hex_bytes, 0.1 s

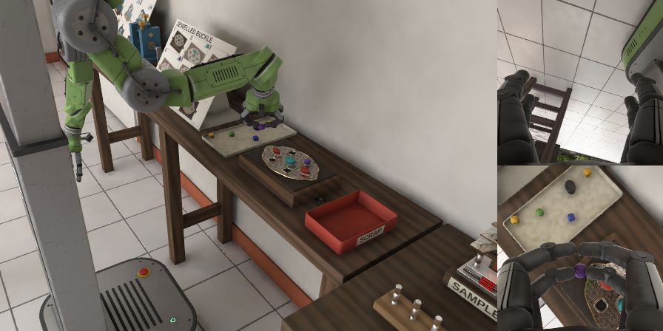R 58 576 1167, 4 86 51, 100 0 -8, 1, tips 18 -11 128, 18 6 127, -18 14 131, -18 -15 131. L -651 886 1360, -33 94 -12, 72 17 -67, 126, tips 18 74 147, 18 -74 147, -18 -74 147, -18 74 147. Base. Camera 1478, 2 53 85, 100 -3 0

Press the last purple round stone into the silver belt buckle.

7E488D7E07787FD8BEFD1800800800800800800800800800800800800800800800800800800000800800800800800800800800800800800800800800800
